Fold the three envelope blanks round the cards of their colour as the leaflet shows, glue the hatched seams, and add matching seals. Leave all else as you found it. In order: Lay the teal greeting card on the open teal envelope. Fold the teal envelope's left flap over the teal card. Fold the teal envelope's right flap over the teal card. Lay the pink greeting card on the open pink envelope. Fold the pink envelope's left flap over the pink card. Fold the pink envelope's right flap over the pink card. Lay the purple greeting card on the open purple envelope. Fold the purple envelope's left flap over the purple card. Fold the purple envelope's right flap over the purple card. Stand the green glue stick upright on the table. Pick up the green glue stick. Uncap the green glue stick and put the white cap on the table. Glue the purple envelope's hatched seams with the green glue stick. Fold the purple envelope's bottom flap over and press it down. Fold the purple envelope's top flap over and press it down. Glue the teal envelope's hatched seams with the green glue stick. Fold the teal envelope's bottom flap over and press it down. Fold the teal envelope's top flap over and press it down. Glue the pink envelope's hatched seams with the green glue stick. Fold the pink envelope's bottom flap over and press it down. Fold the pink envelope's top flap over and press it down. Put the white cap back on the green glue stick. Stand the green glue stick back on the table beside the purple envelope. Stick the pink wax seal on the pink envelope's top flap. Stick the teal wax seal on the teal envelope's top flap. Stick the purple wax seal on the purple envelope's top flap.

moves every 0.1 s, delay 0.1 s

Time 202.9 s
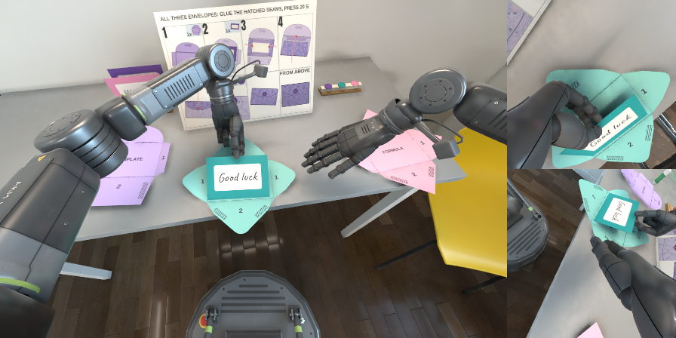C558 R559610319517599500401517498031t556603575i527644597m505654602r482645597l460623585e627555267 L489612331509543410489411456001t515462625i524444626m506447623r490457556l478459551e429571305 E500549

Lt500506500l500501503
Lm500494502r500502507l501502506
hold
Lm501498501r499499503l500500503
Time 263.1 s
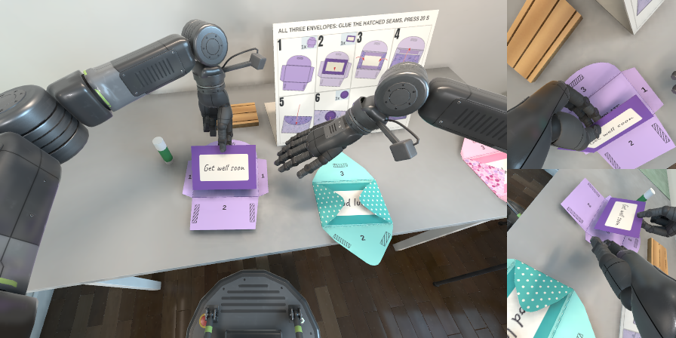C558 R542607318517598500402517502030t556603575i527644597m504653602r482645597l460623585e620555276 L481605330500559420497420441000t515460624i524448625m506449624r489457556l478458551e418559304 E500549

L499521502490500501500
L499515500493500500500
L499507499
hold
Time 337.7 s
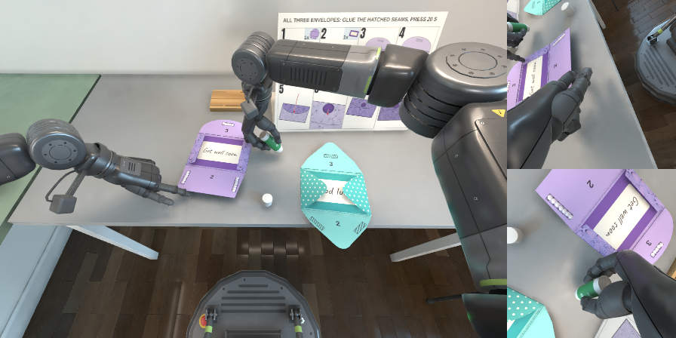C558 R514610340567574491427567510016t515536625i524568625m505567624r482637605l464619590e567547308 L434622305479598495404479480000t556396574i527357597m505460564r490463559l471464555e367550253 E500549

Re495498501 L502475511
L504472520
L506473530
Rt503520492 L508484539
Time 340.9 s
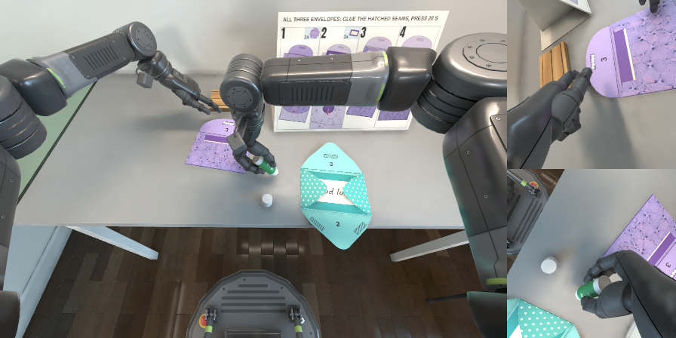C558 R509610320567574491427567511016t515536625i524568625m505567624r480638604l464619590e569544307 L449618372480598494406479474000t556396574i527357597m505460564r490463559l471464555e410551301 E500549

L502517496
L502511492
L502503488
L500498491
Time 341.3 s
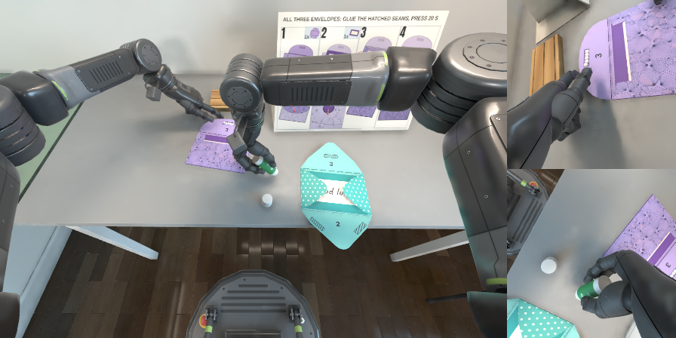C558 R509610320567574491427567511016t515536625i524568625m505567624r481638604l464619590e569544307 L450624370480598493407479471000t556396574i527356596m505460564r490463559l471464555e408554300 E500549

L500498496
L500492496500500500500
L500484491
L500478480e482484489
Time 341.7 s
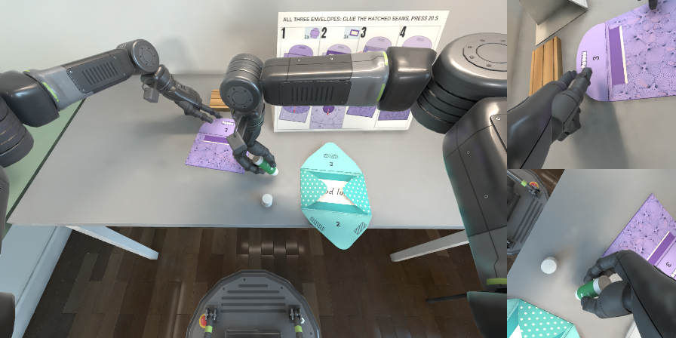C558 R509610320567574491427567511016t515536625i524568625m505567624r481638604l464619590e569544307 L449621368480598494407479470000t556396574i525356596m505460564r490463559l471464555e405553298 E500549

L501478469e476481484
L503487459e473485480
L506499454e474491479
L507510458
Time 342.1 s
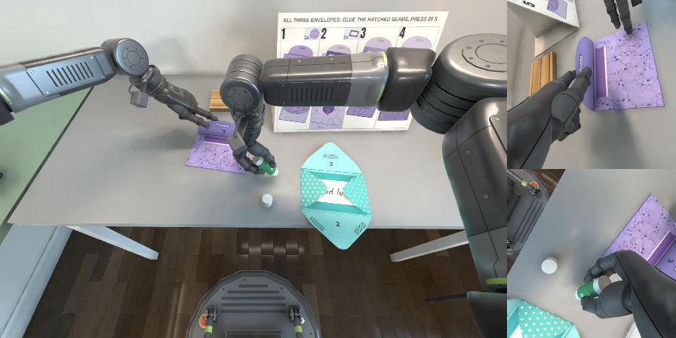C558 R509610321567574491427568511016t515536625i524568625m505567624r481638604l464619590e569544307 L450615354480598494407479470000t556396574i526357596m505460564r490463559l471464555e395546292 E500549

L506518467
L503520480
L501516491
L501510497
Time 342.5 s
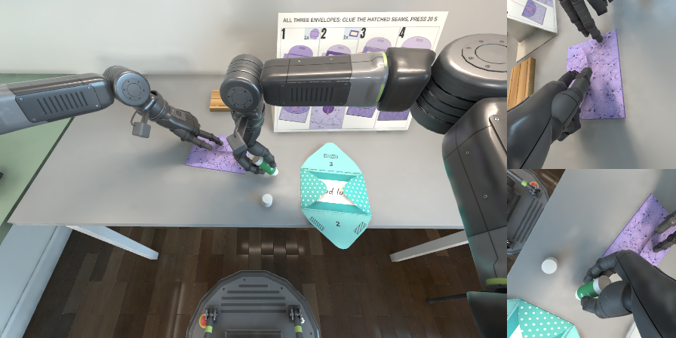C558 R509610321567574491427567511016t515536625i524568625m505567624r481638604l464619590e569544308 L452622342480598494407479470000t556396574i527357597m505460564r490463559l471464555e388547286 E500549

L501505498
hold
hold
L501502500i501501502
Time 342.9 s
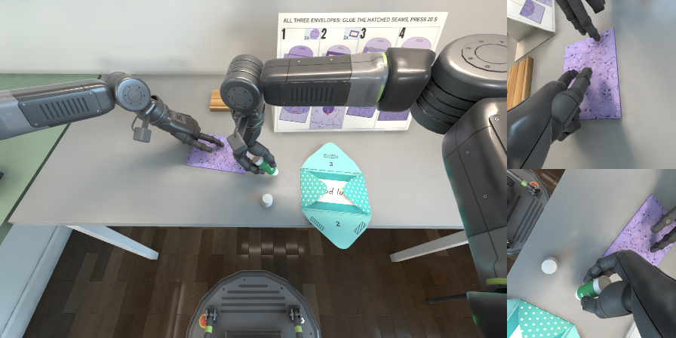C558 R509610321567574491427567511016t515536625i524568625m505567624r481638604l464619590e569544308 L452624342482598494406481470000t556396574i526355595m505460564r490463559l471464555e388549286 E500549

hold
hold
Rt503520493
hold
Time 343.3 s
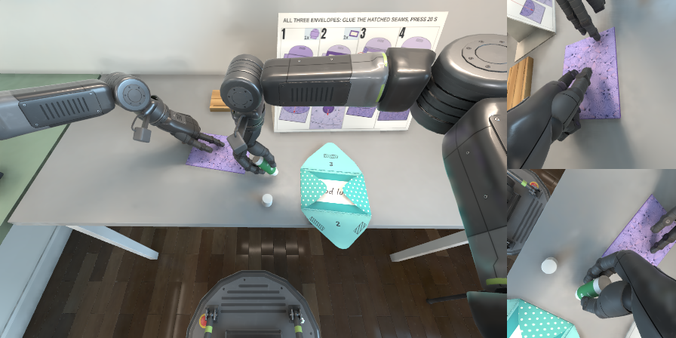C558 R509610321567574491427567511016t515536625i524568625m505567624r481638604l464619590e569544308 L452624342482598494406481470000t556396574i526354594m505460564r490463559l471464555e388549286 E500549

Rt502520493r501500500
hold
Rt501520493r501500501
hold
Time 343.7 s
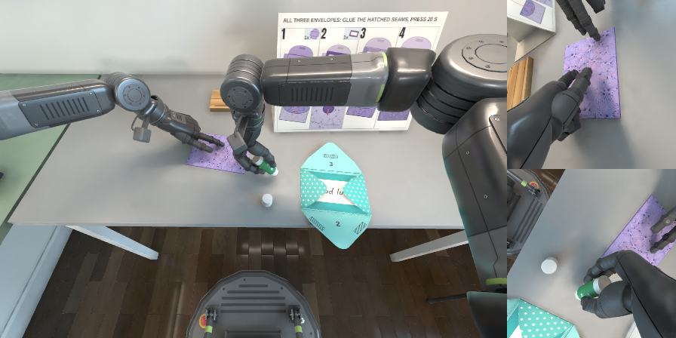C558 R509610321567574491427567511016t515536625i524568625m505567624r482638604l464619590e569544308 L452624342482598494406481470000t556396574i526354594m505460564r490463559l471464555e388549286 E500549

hold
hold
hold
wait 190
R505483498500500502500
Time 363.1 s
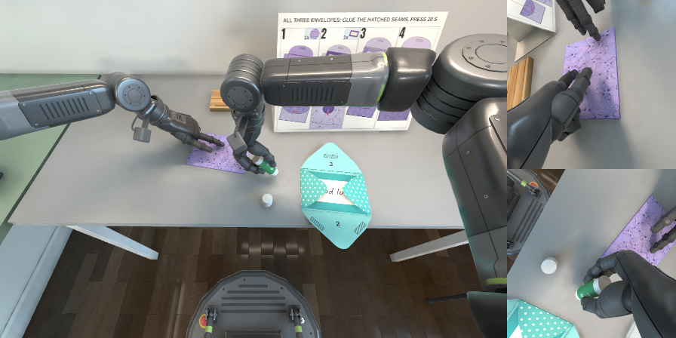C558 R509610321567574491427567511016t514536625i524568625m505568624r482638605l464619590e569544308 L452624342482598494406481470000t556396574i526354594m505460564r490463559l471464555e388549286 E500549

R508467497500501507500 L501498498
R512470496502503512500t503520493 L504481493500500502500
R515484495502503515500 L509465486500499502500i500502502e497480496
R517492494503503517500 L518467474500498501500e496479494
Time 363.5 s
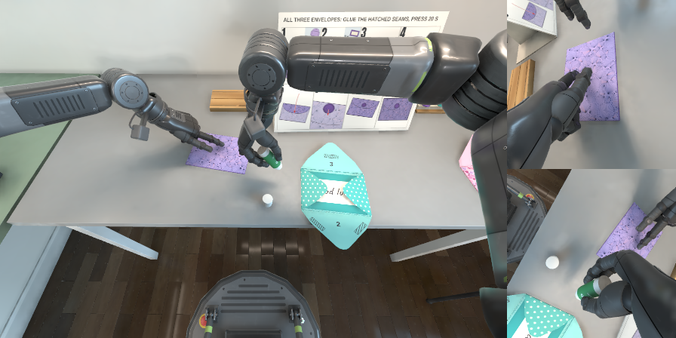C558 R513600319556582491419557514016t514536625i524568625m505568624r482638605l464619590e578541305 L453619340481598494407480470000t556396574i527356596m505460564r490463559l471464555e387548285 E500549

R516496493503504518500 L526481462500497500500e496485494
R516496494503504518500t502520493 L529489455500497499500e497489495
R516497494502503518500 L529491455500496499500e500491498
R516496494503503518500 L529490455500496499500e504489501
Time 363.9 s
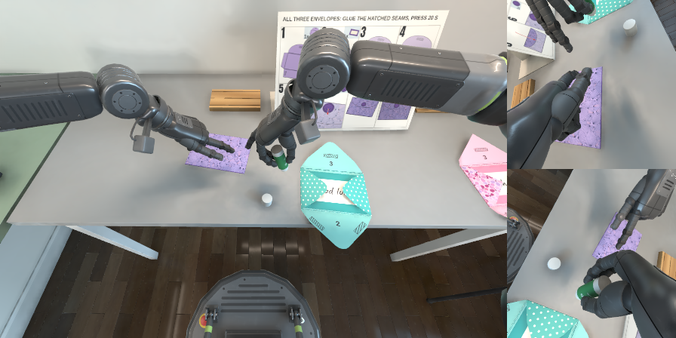C558 R518598317532594493408533520016t515536625i524568625m505567624r482638605l464619590e597545297 L463611324482598494408481466000t556396574i526356596m505460564r490463559l471464555e385540282 E500549

R516498493503504518500 L529491454500496499500
R516498494503504518500 L529490455500496499500
R515498494502503517500 L528491458500497499500
R510498496501502510500 L518494474500498499500
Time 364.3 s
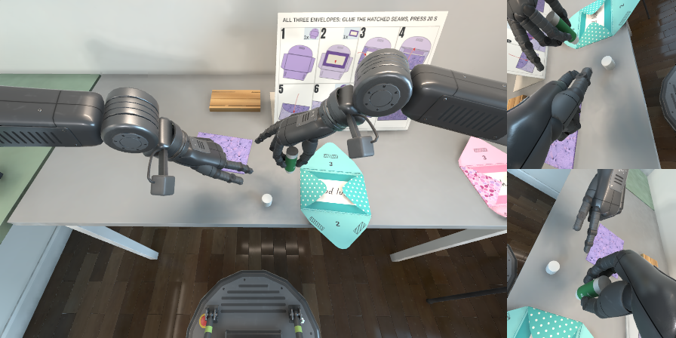C558 R523598315505600497404506526016t515536625i524568625m505567624r482638605l464619590e614551284 L476607305483598494410482461000t556396574i526356596m505460564r490463559l471464555e387536283 E500549

L506498490
R499499500500500500500
R498500500500500500500
hold
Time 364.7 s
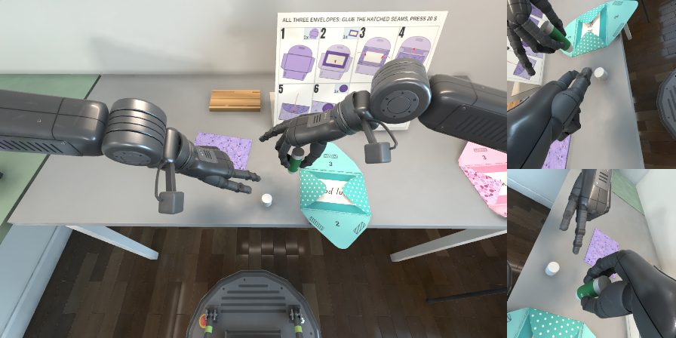C558 R525598315499600497404500527016t515536625i524568625m505567624r482638605l464619590e619554279 L479607301484599493410483460000t556396574i526356596m505460564r490463559l471464555e389535285 E500549

hold
hold
hold
L499500499
hold
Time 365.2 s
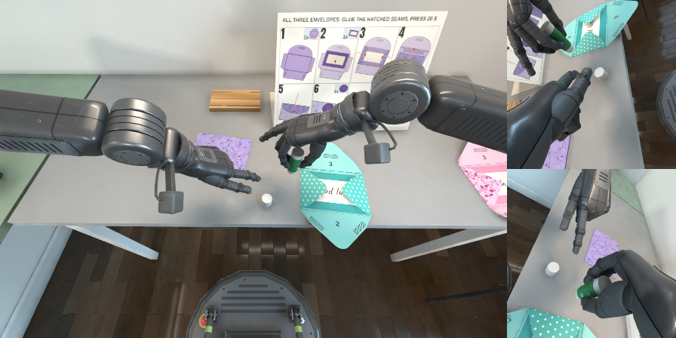C558 R525598315499600497404500527016t515536625i524568625m505567624r482638605l464619590e619554279 L479607301484599493410483460000t556396574i526356596m505460564r490463559l471464555e389535285 E500549

hold
hold
B496501495
B485503481
R500498497 B471507463
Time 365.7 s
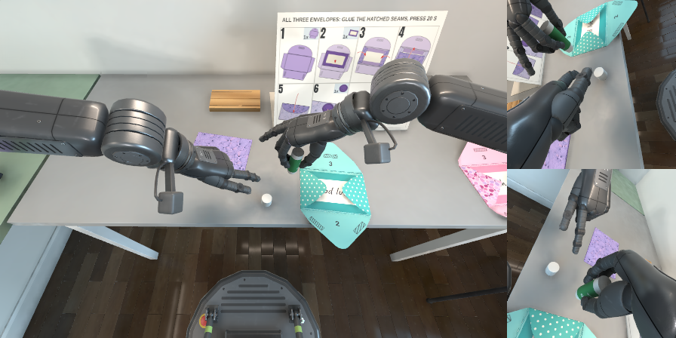C558 R525598315499600497404500527016t515536625i524568625m505567624r482638605l464619590e619554278 L478607301484598493410483460000t556396574i526356596m505460564r490463559l471464555e388535285 E500549

B461509451
B460509450
B468507460
B482504477
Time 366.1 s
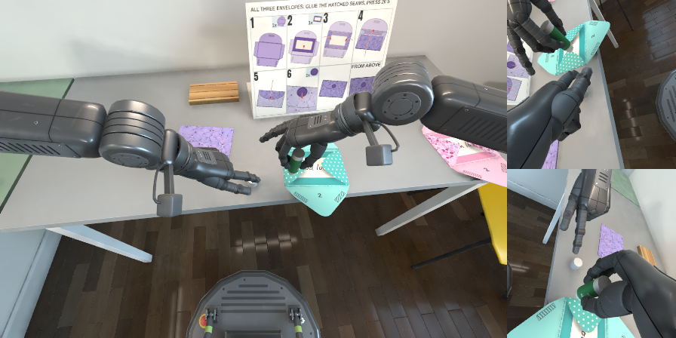C558 R525597314499600498404500527016t515536625i524568625m505567624r482638605l464619590e619554279 L478606301484599494410483460000t556396574i526356596m505460564r490463559l471464555e388535286 E500549

hold
hold
hold
hold
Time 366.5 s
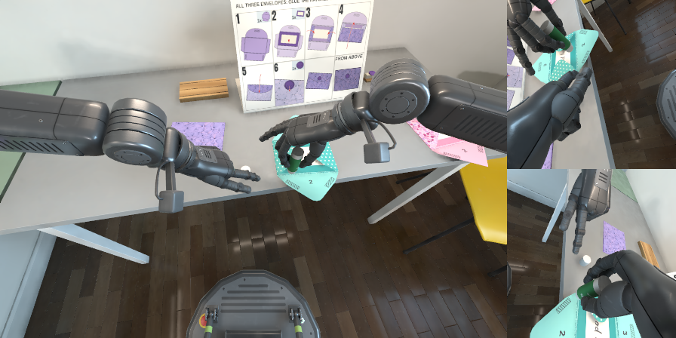C558 R525598315499600497404500527016t515536625i524568625m505567624r482638605l464619590e619554279 L479607301484598493410483460000t556396574i526356596m505460564r490463559l471464555e389535285 E500549

hold
hold
hold
hold
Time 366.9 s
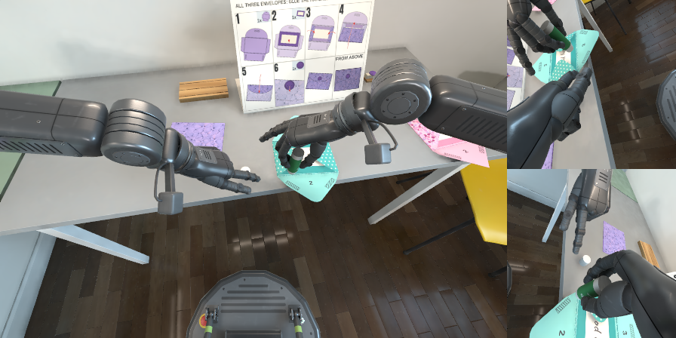C558 R525598315499600497404500527016t515536625i524568625m505567624r482638605l464619590e619554279 L478607301484599493410483460000t556396574i526356596m505460564r490463559l471464555e389535285 E500549

hold
R500503499
R499521499500500499500
R499540500500500497500
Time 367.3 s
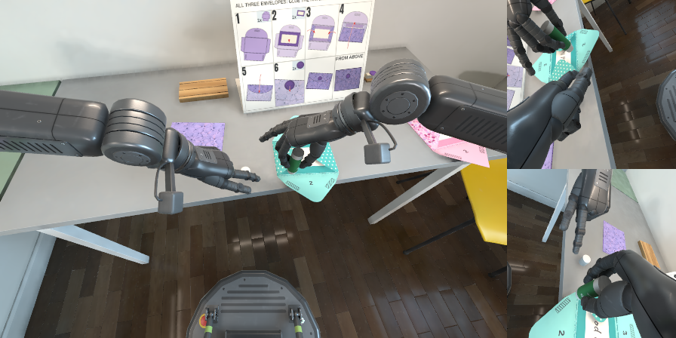C558 R525599315499600497404500527016t515536625i524568625m505567624r482638605l464619590e619554279 L478607301484599493410483460000t556396574i526356596m505460564r490463559l471464555e389535285 E500549

R499537499
R499520499
R500507499501500500500
R501501498
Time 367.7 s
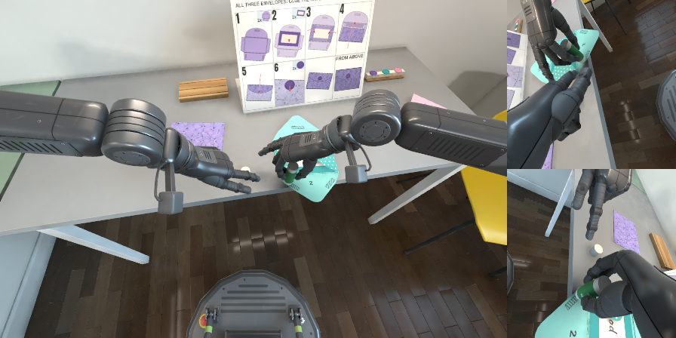C558 R525612315502600497404503527016t515536625i524568625m505567624r482638605l464619590e618560279 L478607301484599493410483460000t556396574i526356596m505460564r490463559l471464555e389535285 E500549

R504499495
R507498493
R509498492
R509498491
